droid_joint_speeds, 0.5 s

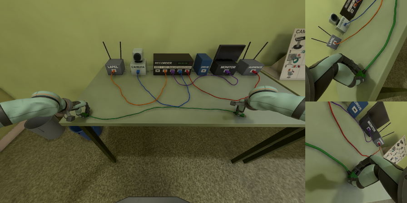R joints 73 91 -74 102 76 -74 92, 549 -467 17, -7 -12 -99, 87 -50 0, 14, tips 13 26 104, 17 52 105, 3 52 105. L joints 67 92 -67 112 77 -50 47, 538 363 17, 4 13 -99, -96 26 0, 14, tips 12 -25 104, 18 -50 106, 4 -52 105. Torso joints 178. Base. Head 0 32. Camera 193 0 447, 72 0 -70, 0 -100 0

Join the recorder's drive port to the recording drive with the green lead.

[0.12, 0.12, 0.15, 0.13, 0.24, 0.08, -0.57, 1.00, 0.000, 0.000, 0.000, 0.000, 0.000, 0.000, 0.000, 0.000, 0.000, 0.18, 0.04, 0.09, 0.02, 0.40, -0.16, -0.30, 1.00, 0.000, 0.000, 0.000, 0.000, 0.000, 0.000, 0.000, 0.000, 0.000, 0.000, 0.000, 0.000, 0.000, 0.00, 0.00]
